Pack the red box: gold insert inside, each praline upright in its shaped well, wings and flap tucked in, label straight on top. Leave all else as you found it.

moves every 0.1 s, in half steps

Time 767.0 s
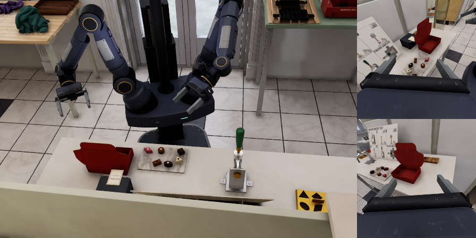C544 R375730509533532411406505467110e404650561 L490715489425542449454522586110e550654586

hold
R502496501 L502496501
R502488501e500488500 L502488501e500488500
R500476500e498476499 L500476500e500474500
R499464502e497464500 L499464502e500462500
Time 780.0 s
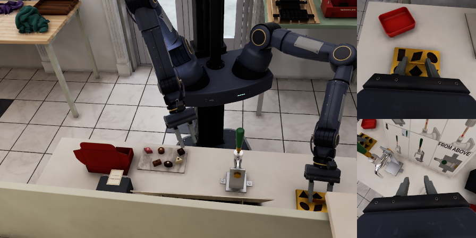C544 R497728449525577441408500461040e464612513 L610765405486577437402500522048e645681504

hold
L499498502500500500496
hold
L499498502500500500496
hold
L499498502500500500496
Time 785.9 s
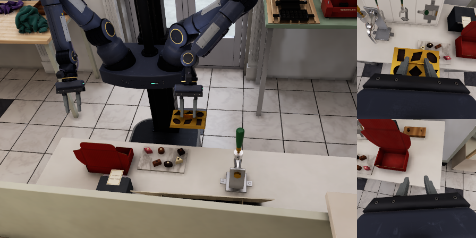C544 R371728506504577436400501494040e365612576 L494729488490577436401500515039e558636553

B496474485
B499488493
hold
hold
hold
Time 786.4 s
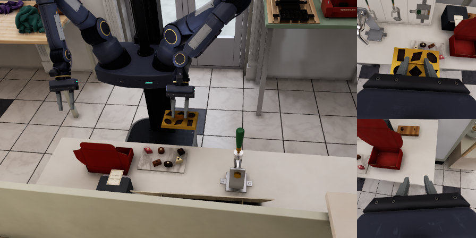C544 R366728509503577436400500496040e358612580 L488729488489577437401500517039e550636552

hold
hold
hold
hold
L474502506
L445508512
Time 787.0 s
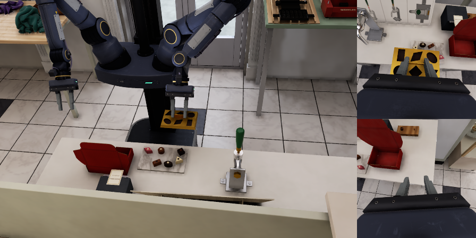C544 R365728509503577436400500496040e358612580 L486729488489577437401500517039e549637550

L415514515
L398516518
L387518520e424564376
L387518520e405564385
L384518520e389558398
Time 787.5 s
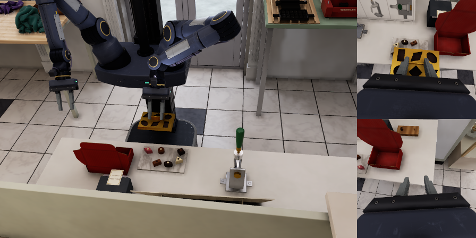C544 R365728509503577436400500496040e358612580 L460734492489577437401500517039e534651522

L386518521e376548416
L386518521e373548430
L386520521
L387518520
L393518519
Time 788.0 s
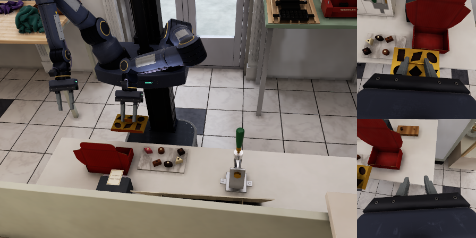C544 R365728509503577436400500496040e358612580 L430739497489577437401500517039e501663505

L418514508
L442512498499500502500
L467510484
L484508474
L493508468e507514497
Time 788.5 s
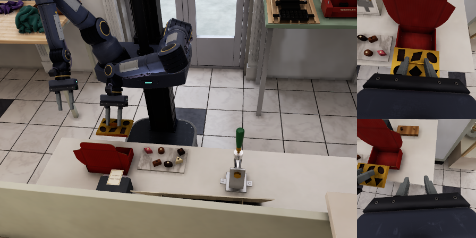C544 R365728509503577436400500496040e358612580 L416743496489576436401500517039e487667503

L497508470500500500500
L498504482
hold
hold
hold
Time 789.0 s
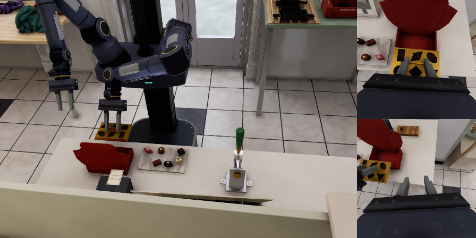C544 R365728509503577436400500496040e358612580 L415744491489577437401500517039e488669503

L498502476
L493508448
L491512427
L491512424
L491514424
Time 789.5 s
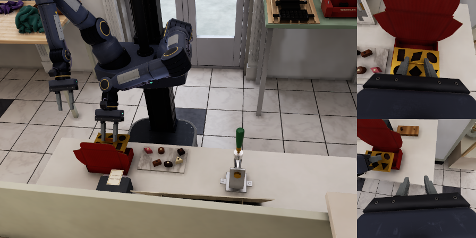C544 R365728509503577436400500496040e358612580 L412747475490577437401500516039e490671502

L490518429499498502500e498524496
L493528451e494532495
L499538474e494534495
L500548490e491538496
L500552497
